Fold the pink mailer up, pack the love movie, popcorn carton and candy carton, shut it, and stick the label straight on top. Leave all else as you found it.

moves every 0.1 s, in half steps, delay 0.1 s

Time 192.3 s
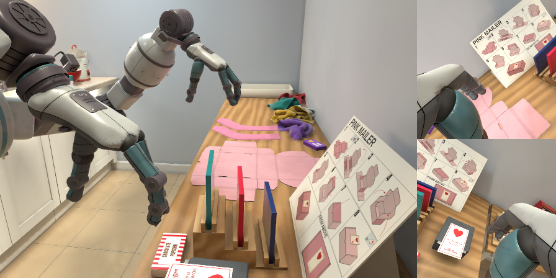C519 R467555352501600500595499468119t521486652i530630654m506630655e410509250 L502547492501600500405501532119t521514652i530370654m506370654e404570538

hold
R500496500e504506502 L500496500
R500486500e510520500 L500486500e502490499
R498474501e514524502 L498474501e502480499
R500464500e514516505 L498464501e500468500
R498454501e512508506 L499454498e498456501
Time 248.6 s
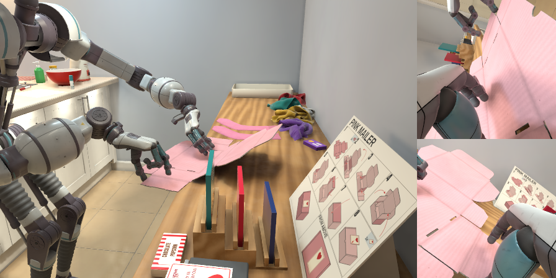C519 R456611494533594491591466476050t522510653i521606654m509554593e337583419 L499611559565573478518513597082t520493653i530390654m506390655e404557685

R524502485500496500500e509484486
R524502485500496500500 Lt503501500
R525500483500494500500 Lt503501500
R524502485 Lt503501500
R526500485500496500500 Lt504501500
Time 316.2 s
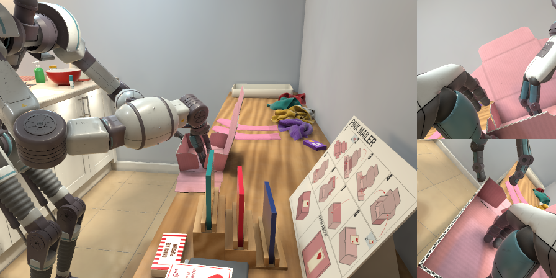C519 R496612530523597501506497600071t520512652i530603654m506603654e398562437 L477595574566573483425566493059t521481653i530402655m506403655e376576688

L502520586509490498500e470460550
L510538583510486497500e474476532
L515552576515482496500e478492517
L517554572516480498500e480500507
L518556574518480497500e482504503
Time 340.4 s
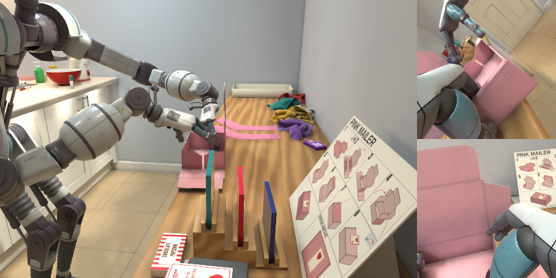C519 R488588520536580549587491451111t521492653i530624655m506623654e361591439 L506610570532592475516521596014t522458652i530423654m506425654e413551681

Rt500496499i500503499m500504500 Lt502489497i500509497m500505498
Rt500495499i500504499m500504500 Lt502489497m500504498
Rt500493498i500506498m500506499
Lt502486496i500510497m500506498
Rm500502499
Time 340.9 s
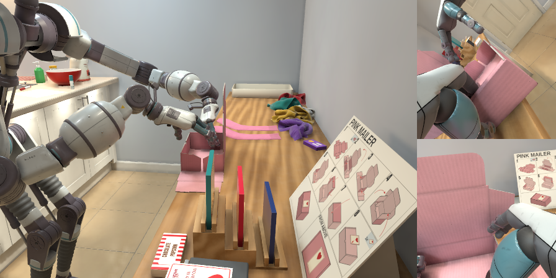C519 R488588520536580549587491451119t521484651i530632652m506633653e361591439 L506610570532592475516521596012t521457652i530424654m506425653e413551681

hold
hold
hold
R500498500 L497498500
L497496500
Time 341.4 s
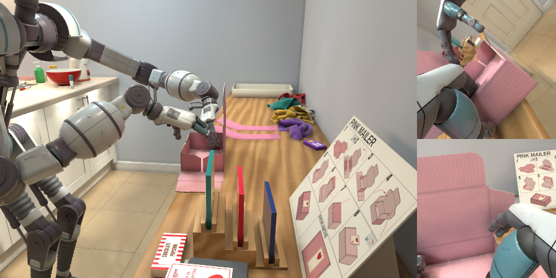C519 R488588520536580549587491451119t521482650i530633652m506634653e361591439 L506610570532592475516521597011t521457652i530425654m506426653e413551681

hold
hold
hold
hold
hold
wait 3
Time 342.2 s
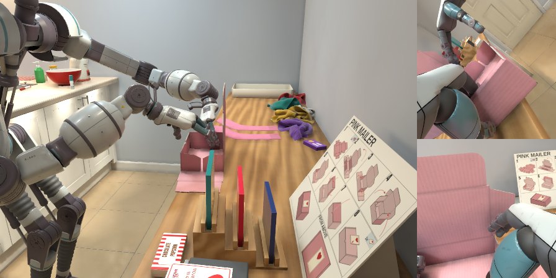C519 R488588520536580549587491451119t521482650i530633652m506634653e362591439 L506610570532592475516521597011t522457652i530425654m506426653e413550681

hold
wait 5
Li499510497m501506498
hold
hold
hold
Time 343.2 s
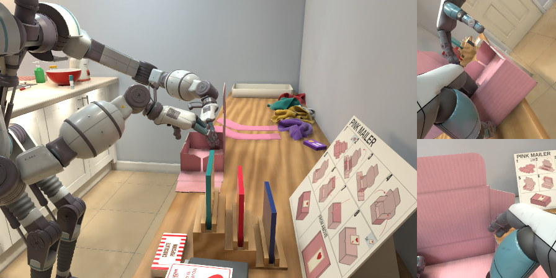C519 R488588520536580549587491451119t521482650i530633652m506634653e362591439 L506610569532592475516521596010t522456652i529426654m506427653e413550681

hold
Lt502486496
hold
hold
hold
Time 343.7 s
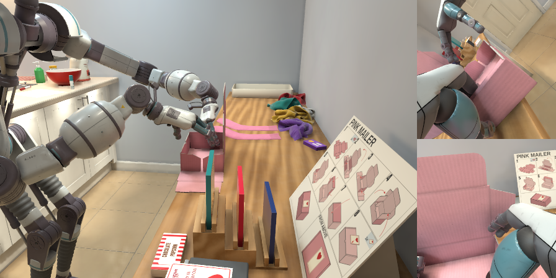C519 R488588520536580549587491451119t521482650i530633652m506634653e362591439 L506610570532592475516521596008t522455652i529427654m506427653e413550681

hold
hold
hold
hold
hold
R488498484486504495500
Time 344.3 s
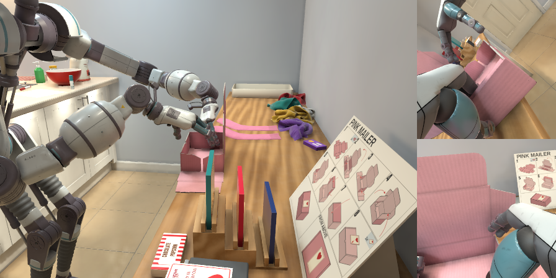C519 R488588520536580549587491451119t521482650i530633652m506634653e362591439 L506610570532592475516521596007t521455652i529427654m506428653e413550681

R476498468473506491500 L499502498499500498500t502490497i500507498m500505499
R470498460466508488500 L502502496497504490500t502492498i500506499m500504499
R470498460466508488500 L504502495498508481500
R471498462466508488500e477490477 L508502494499510476500t501493498i500505499m500503499
R471500462466508488500e478490474 L509504496498510474500i500504498
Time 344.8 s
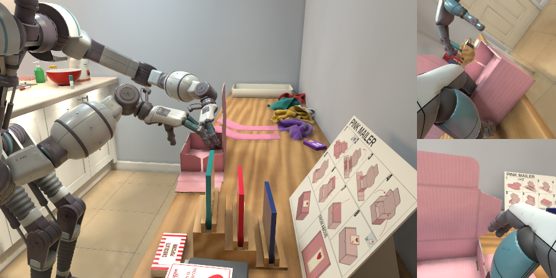C519 R482587509546585523581469451119t521482650i530633652m506634653e356589434 L507610569540587473523519595008t522456652i530428654m506428654e412552681

R471498459468508487500e477492477 L511504494497510472500t501492498i500505498m500504499
R470502460468508487500e474496479 L508506494498512474500
R473498461466508488500e476494481 L508502494499512473500i500505499
R473502461466508488500e475492484 L509502496499510473500
R473502461466508488500e474492482 L506506498496506475500
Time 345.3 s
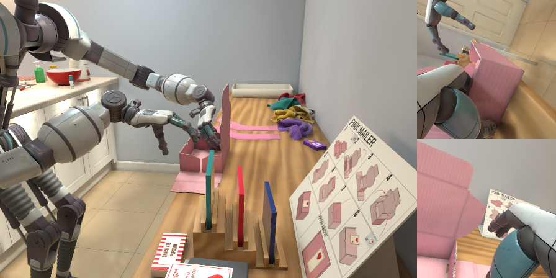C519 R475587498557582495573446458119t521482650i530633652m506634653e350587428 L510610567557575467536513592008t523456652i530427654m506429654e409556682

R471502462466508488500e474492482 L500510500494502479500
R473502461468508487500e474492482 L496510501493500480500
R475502464470508487500e475492484 L496512501494500482500
R485504476480506493500 L496518501496500485500t499490497i500507498m500504498
L497528502498500484500t500489497
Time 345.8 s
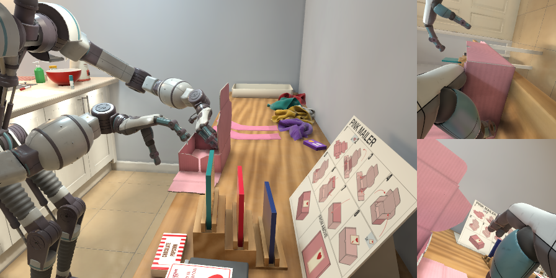C519 R469586487564571471564429469119t521482650i530633652m506634653e343585423 L510610567567565463538512592007t523456652i530427654m506429654e404560683

L495534504498500484500i500508497m500503498
R504502502 L495540504497502482500
L497542502497502482500
hold
hold
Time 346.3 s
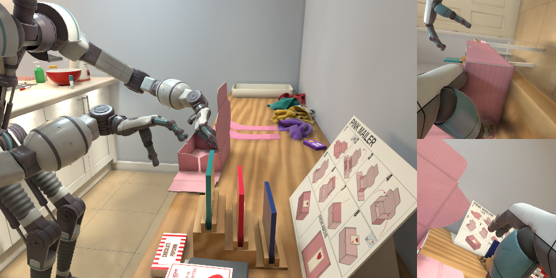C519 R468587487564571470564429469119t521482650i530633652m506634653e343585424 L510610567568564464537513592007t522455652i530427654m506428654e403561683

hold
hold
hold
hold
hold
hold
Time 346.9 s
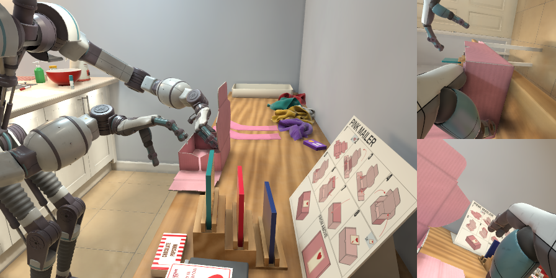C519 R468586487564571470564429469119t521482650i530633652m506634653e343586424 L510609567568564464538511592007t522455652i530427654m506428654e403560684

R511502502
R512502503
hold
hold
hold
hold
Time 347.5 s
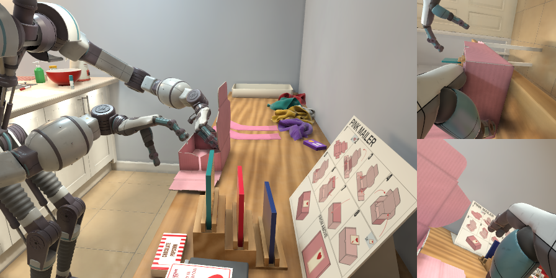C519 R469586487564571470564429469119t521482650i530633652m506634653e344586424 L510609567568563464538511592007t523455652i530427654m506428654e403560684

Rt500501500i500499500
Rt500502501i500498501m500499501
Rt500503501i500497501m500497501
Rt500503501i500497501m500497501
Ri500498501
Rm500499501
hold
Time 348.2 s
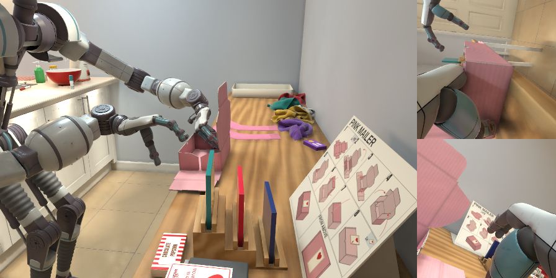C519 R469586487564571470564429469119t521486651i530630653m506631654e344586424 L510609567568563464538511592007t523455652i530427654m506428654e403560684

hold
hold
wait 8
Rt500508502i500495501m500498500 L499532498496502495500t500492498i499507498m500503499
Rt500511502i500491501m500494500 L500522497500502507500t500497499i500502499m500501499
Rt500513501i500490501m500491500 L504510495502502509500t501500500i501500500m500499500
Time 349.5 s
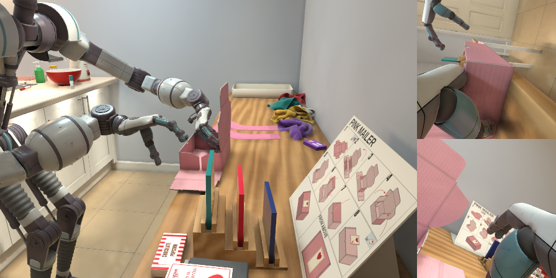C519 R469587488564571470564429470113t522492653i530624655m506628655e344586424 L510611567563569465537513592008t522455653i530427654m506428654e405559683

Rt500512500i500490500m500490500 L503496498504504505500t501500500i501499500e513486498
R500500500t500511500i500490500m500490500 L500490497501502502500t501501500i500499500m500499500
Rt500510500i500490500m500490500 L499484498t500501500i500499500m500499500
Rt500510500i500490500m500489500 L490474500t500503500i500497500m500497500
Rt500511500i500490500m500489500 L486458505500500500500t499508500i500494500m500492500
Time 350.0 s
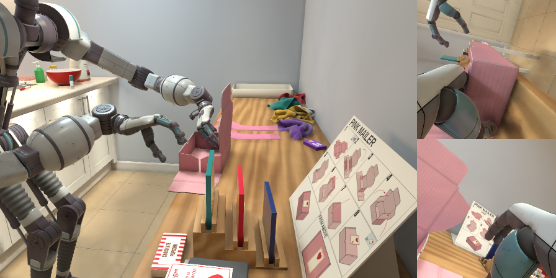C519 R470586488564571470564429470079t522510653i529607655m506611655e344586424 L510607567561571465537513592013t523458653i531424654m506426654e407556683

Rt500503500i500490500m500489500 L482444506502500509500t499511500i500490500m500490500
Rt500503500i500495500m500494500 L481436504504500515500t499512500i499489500m500488500
Rt500502500i500497500m500495500 L484434502505500524500t500512500i499488500m500489500e523452507
R497510500m500496500 L486442498509500528500t500512500i500489500m500489500e533454497
R490538503t500501500i500498500m500499500 L489450486510500530500t500512500i500489500m500489500e541460484
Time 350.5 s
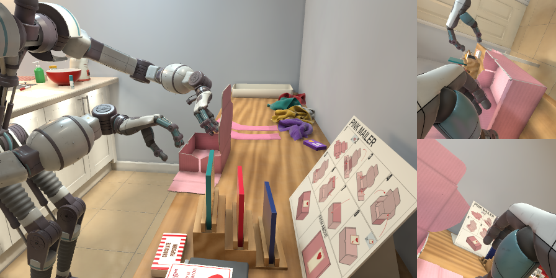C519 R470586488564571470564429470062t522517653i529598655m506599655e344586424 L505591568550580469535514593047t522475653i530407654m506408654e411545687

R480572503t500509499i500493499m500497499 L489464473513498530500t500512500i500489500m500489500
R476584495t499500500i500499500m500499500e460508500 L491472459515494529500m500492500
R478582484t500499500i500502500e461502492 L490484447518492527500
R481574474t500497500e465496487 L490498437519492526500i500499500
R481568472e465494487 L492512436520494523500
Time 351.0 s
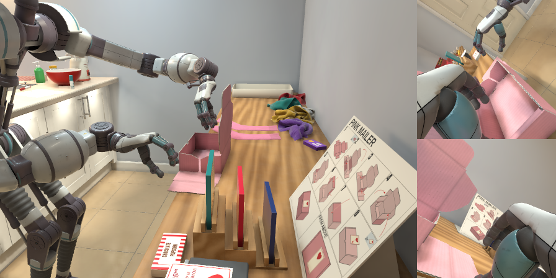C519 R465605485564571470564429470059t521518653i529597655m506598655e335587423 L502586558530594482527509596070t521487653i530396654m506397654e424539676

R491542479 L496534448516494518500
R497518492 L496556465511496512500
L496572485505498506500
L499576498
L498576501e491530492
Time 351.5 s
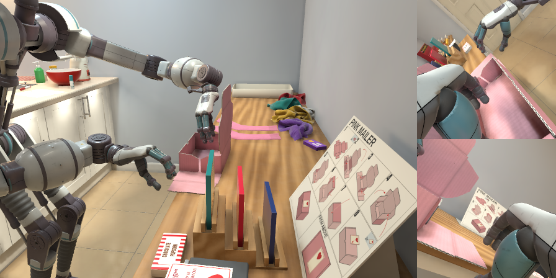C519 R464610483564571470564429470059t521518653i529597655m506598655e332587422 L501599550521597491524504597070t521487653i530396654m506397654e429543666

L499574498e491526492
L499558498
L500542500
L498532501
L500526503
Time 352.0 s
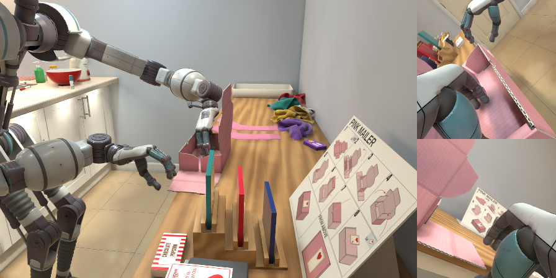C519 R464610483564571470564429470059t521518653i529597655m506598655e332586422 L501612550521597491524504597070t521487653i530396654m506397654e428548664

L500524503t500501501
L501524502t501501501
hold
Lt502501501
hold
hold
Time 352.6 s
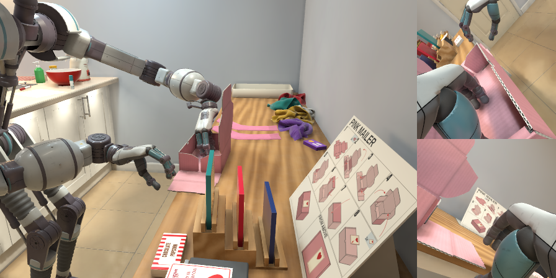C519 R463610483564571470564429470059t521518653i529597655m506598655e332586422 L500612550522597492524502597070t520487653i529396654m506397654e428548664

R502502499 Lt503502500
R500502497
hold
Li501500501
Lt503502501
Lt504502501
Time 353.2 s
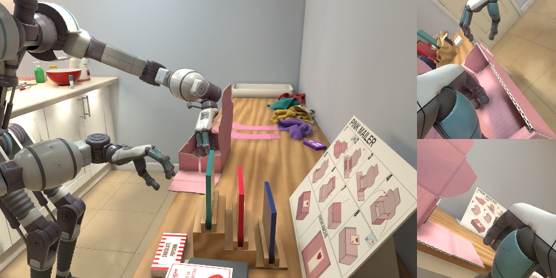C519 R463610482564571470564429470059t521518653i529597655m506598655e332586422 L500612550522597492524503597070t520487653i530397655m506397654e428548664

R518506494500498500500
R545516483500494500500
R564518479501494502500e531492494
R565510483501496502500e537494499
R548486491503498500500 Lt504503500
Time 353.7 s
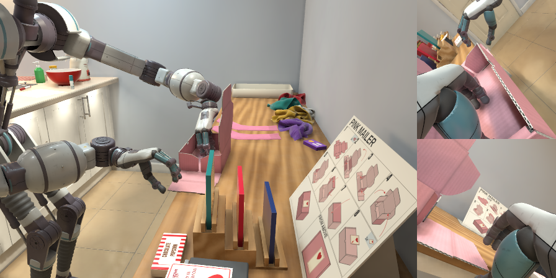C519 R471613479565571472565430471059t521518653i529597655m506598655e337585422 L500612550522597492524503597070t521487653i530397655m506397654e428548664

R529456495508498497500 Li500499499
R513434500511500494500
R506428505514500495500e510486487
R507428512516500498500e517486490
R513430520518498501500t500502501e525490496
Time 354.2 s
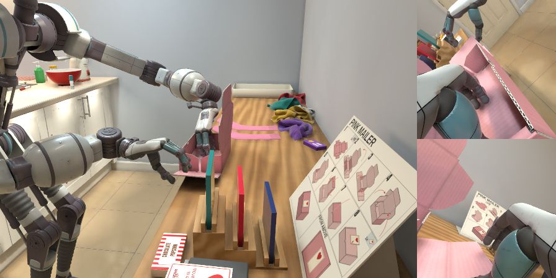C519 R476599480567571478563430466060t521517653i529597655m506598655e340583419 L500612549522597492524502597071t521488653i530397654m506397654e428548664

R517434530522496509500e535492503
R521444537526494518500t500503500e546490505
R525452543528492524500e555488506 Li500499501
R526464548528488527500e559488508 Lt505503501
R526472548525486526500t501502500e556486508
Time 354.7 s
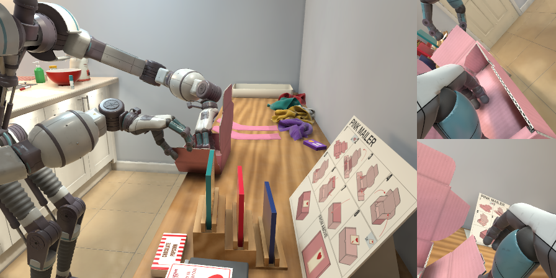C519 R480585489558582498573447456059t521519653i529597655m506598655e352580421 L500612549522597492524503597070t521488653i530397654m506397654e428548664

R525480549525484526500e553486507
R525488549525480526500e550484507
R523496547522478526500t501500500e544482505
R519502541519474521500e531478494 Li501498500
R510506530514468515500t502499500
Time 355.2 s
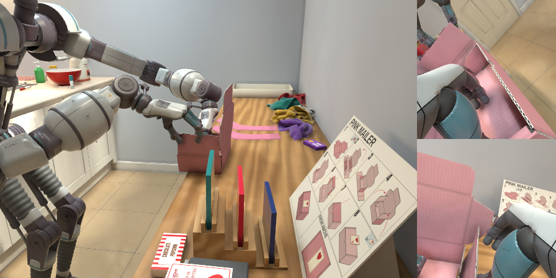C519 R484581503536590523589474462057t521520653i529597655m506598655e364576422 L500612550522597492524503597070t521487654i530397655m506397654e428548664

R499512516508464507500t502498500
R494510505503462500500
R492512499499462496500
R494512495497462490500t499499500i501500500 Lt504504500i500498500
R497514492494464485500
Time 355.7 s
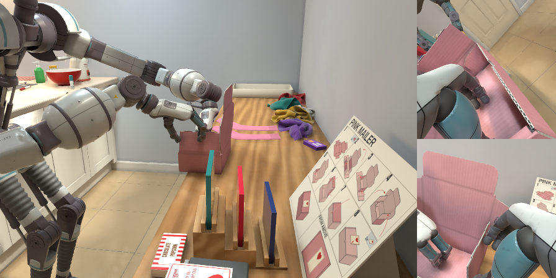C519 R483583507524591535597478491059t523519653i529598654m506598655e360568413 L500612550522597492524502597070t521487654i530397655m506397654e428548664

R498514491492466483500t499500500
R500510490493466480500
R502510489493466480500
R504510489493468480500i500499500 Li500498500
R506510491493468480500
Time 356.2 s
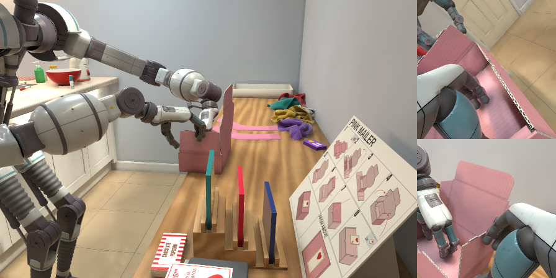C519 R482585504528589536590463523059t522519653i530598655m506598655e356559405 L500612550522597492524503597070t521487653i530397655m506397654e428548664

R506510491491466479500
R508508491491466479500 Lt505504500
R508508491493470480500
R510508493494472485500
R510508493494474485500i500501500
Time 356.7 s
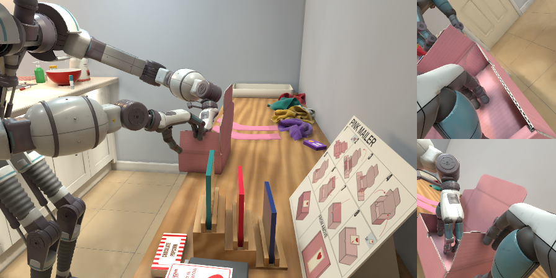C519 R483586502534586538571450549059t522519653i530597654m506598655e358545399 L500612550522597492524503597071t521488653i530397654m506397654e428548664

R511506492495476486500
R511508494495476486500e501524512
R512506496493474488500e500550523
R512506496492468486500e503556528
R514504495492466483500e512548529 Li500497500
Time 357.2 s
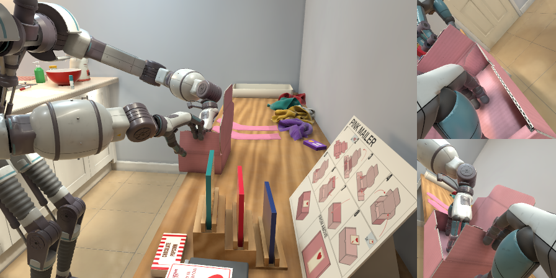C519 R485587501536584541552446566059t522519653i530597654m506598655e359550401 L500612549522597492524503597071t521488653i530397654m506397654e428548664

R515504496494464485500e521542531
R517506500492464486500e533532533 Lt505504501
R521506501490464487500i500501501e543522533
R526508508489468488500e553512533
R534514522485476494500e559500531
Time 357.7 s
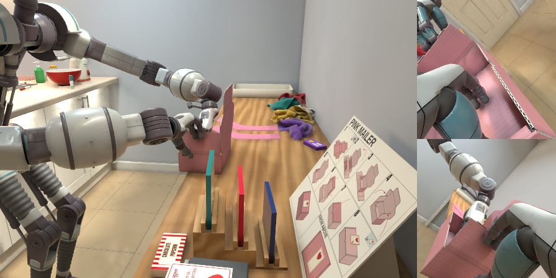C519 R488587500533582546520446582059t522519653i530597655m506598655e368557410 L500612549522597492524502597071t521488653i530396654m506397654e428548664

R541518537483486498500
R543524543478494497500i500502500 Li500499501
R540530540476498495500
R537538532477498493500
R531540521482496493500i500502499
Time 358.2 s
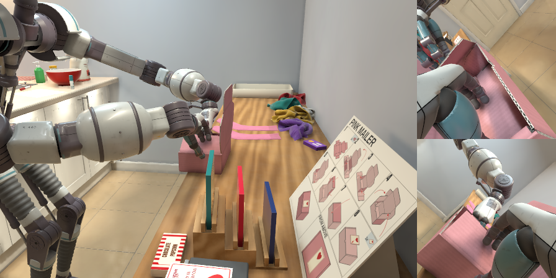C519 R497592508533587536509459591059t522519653i530597655m506598655e381556417 L500612549522597492524503597071t521487653i530396655m506397654e428548664

R521526511
hold
Li500499499
Ri500499500
hold
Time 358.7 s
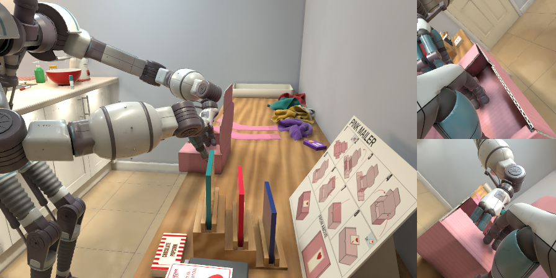C519 R500596510535588532507464593060t522519653i530599654m506598655e383556419 L500612549522597492524503597071t521488653i530396655m506397654e428548664

Li501499500
Rt500502500m500497500
R503506500502500499500t500506500i500494501m500494500 Li501500500
R503506500504500499500t500509500i500491501m499491500
R502506499506498498500t500511500i500488500m499490500
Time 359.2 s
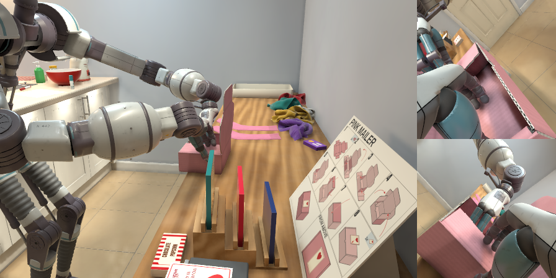C519 R500596511535587533506462592050t522524653i530596655m506592655e383557419 L500612549522597492524502597071t521488653i530396654m506397654e428548664

R503504498506498498500t500510500i500487500 Li500500501
R503504498504498499500t500498500i500493500m500494500
R503504498504498499500i500493500m500496500
R502506499506498501500t500506498i500494498m500498499
R502508499507498500500t500510498i500494498m500499499
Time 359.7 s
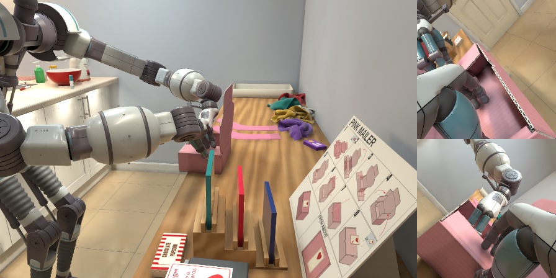C519 R500596510536585539504457590035t522528653i530584655m505582654e381560420 L500612549522597492524503597071t521488653i530396655m506397654e428548664

R503508498t500509499e496506501
R503506498506500498500t500504500e497504500 Li501500500
R503506498506498498500 Lt505503500
R503510500503500500500t500503500i500497500m500499500
R504516505488504504500
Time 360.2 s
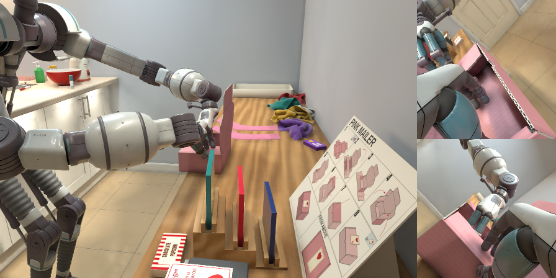C519 R499597510536583543503453588027t521535653i530583654m505582654e380562421 L500612549522597492524503597071t521488653i530396655m506397654e428548664

R504524509475508507500i500496500
R507528512469508506500t501503499m500498500
R507532512468510504500
R506536511470510503500
R504540509472508503500t501503500 Li500501499
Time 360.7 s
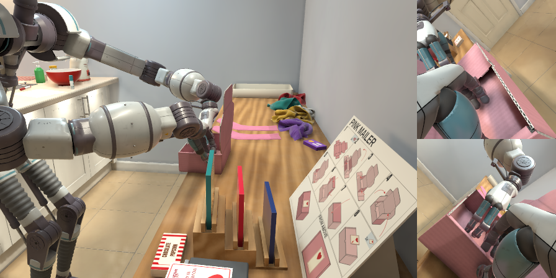C519 R500602511536591519512475596024t521536652i529580654m505580654e385553418 L500612549522597492524503597071t521488653i530396655m506397654e428548664

R504540509477506503500
R504536509481506502500t501505500i500497499m500499500e518484504
R505532506486506501500i500496499 Li500501500
R505526504488504501500t501504499i500498499
R502520503t501502499i500499500 Li500501501
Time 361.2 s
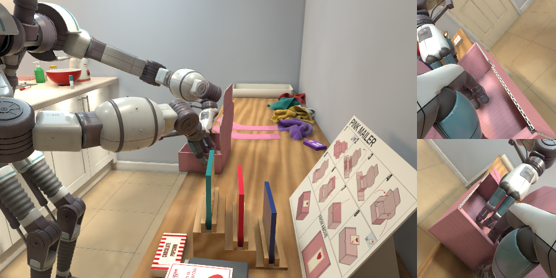C519 R500609511535594503517491598023t521536653i529579654m506579654e389550419 L500612549522597492524502597071t521488653i530396654m506397654e428548664

Rt501501500i500500501m500501501 Lt505502500
Rt501501500 Lt505502501
Rt501501500
Rt501501500i500500499
Rt501505499i500498499m500499499
R502504499503498500500t502513497i500492498m500497498
R500500497506498501500t502517496i500490498m501496498
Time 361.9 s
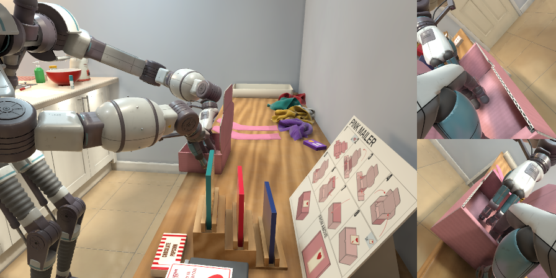C519 R500610511535594502517492598025t521535653i529581654m506579654e389550419 L500612549522597492524502597071t521488653i530396655m506397654e428548664

R501500494507498500500t502517496i500490498m501496499
R500500493509498498500t502517496i500489497m500495499
R500500493509496498500t502517495i500488496m500495498
R500500493509496498500t502518495i500485496m500493498
R501500492509496498500i500484495
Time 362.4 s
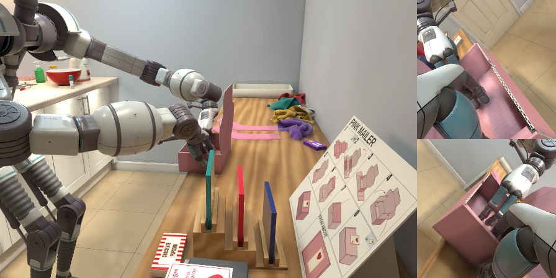C519 R500610510536593509515485598020t521539652i530580655m506578654e386552418 L500612549522597492524503597071t521487653i530396655m506397654e428548664

R501500492509496498500t502518495m500492498 Li500502500
R502500493507498500500t502518494i499483494m500491497 Lt505502500
R501498494504498499500
Rt503519494i500483495m501491497
Rt503519493i500484495
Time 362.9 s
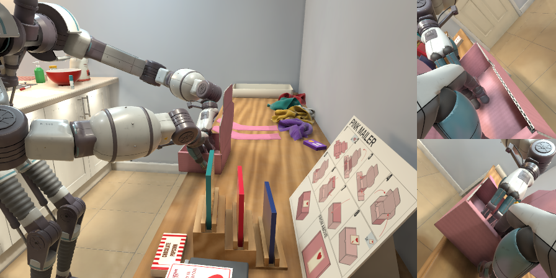C519 R499610509537592515512479597012t521543652i529576654m506575653e384554418 L500612549522597492524503597071t521488653i530396655m506397654e428548664

Rt503520493i500485495m500492497
Rt502521492i499486495
Rm500494498
Rt502520493
Rt502513496i500493498m500496499
Rm500497499
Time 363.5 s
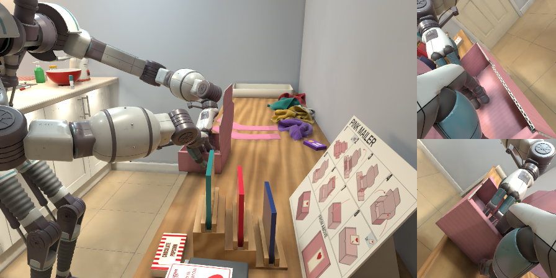C519 R499610508537592515512479597005t521545652i529570653m506571653e384554418 L500612549522597491524503597071t521488653i530397655m506397654e428548664

Rt502515495i500492497m500496498
Rt502514496i500493498
Rt502516495i500491497m501495498
Rt502518494i500489496m501494498 Li499501500
Rt502521492i500488495m501493497
Rt503523491i500487495
Rm500493497 Lt505500500
Ri499487495m500492497
R501500502t502520493i499488496m500493498 L501516504t505500501
Rt502518494i499490497m500494498 L496492505
R501502502t502516495i500492497m500495498 L492462506
Rt501512496i500494497m500496498 L487424510t502500500i501500500e501466527
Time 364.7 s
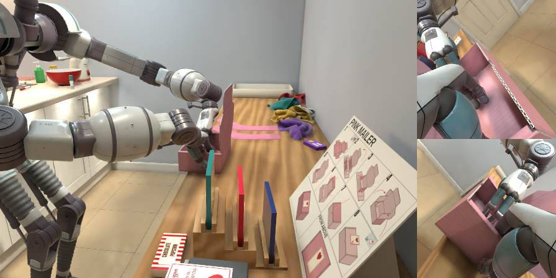C519 R500610509537592515512479597005t521545652i530570654m506570654e384554418 L500611550521597492524503597071t525488654i529397655m506397654e427548665

Rt501509497i500496498m500497498 L482400513t497500499e500452533
R497502500t501508498 L478396517498496501500t496500499e498452537
R500504500500500497500t501507498m500497499 L475404524500490503500e490458540
R510508500497500490500i500496499 L474422535496480505500t498500500e479464551
R524504499494498479500 L475436544495472506500
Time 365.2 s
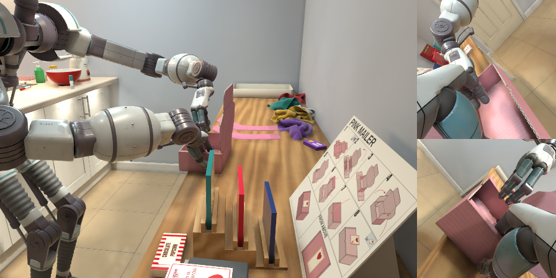C519 R500610509538591515512479597006t522545652i530571654m506571654e384554418 L495587554521597492519504598071t522488653i530397655m506397654e425536676

R527508499492496476500 L473458548496466508500
R526506498492498473500i499495499m500495498 L475468547496464508500
R528506497492498473500t501509497i499494498 L478472544495462506500
R529506495493498475500t501510497m501494497 L478476544495462506500
R530506497493498475500i500494498 L478476544495464506500
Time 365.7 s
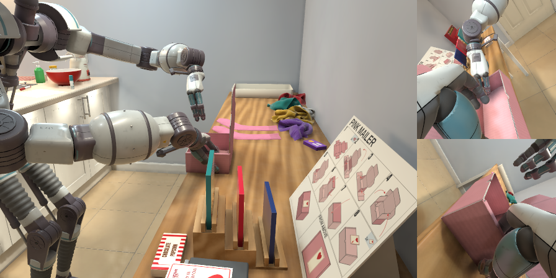C519 R508610508557582511505483598005t521546652i529570654m505572655e383558420 L488576566518598494488509599071t521488653i530397655m506397654e415530691

R525506496492498473500t501507498i500497499m501495497e497508502 L477476545496464508500
R512508499493498475500t501508498i500496499 L477474545498464507500
R502510499496500478500t501509497i500495498m500494497 L477474545498464507500
R497512500498500481500t501511497i500494498 L478474544496464505500
R497514500497500482500 L478474544495464506500e459470539
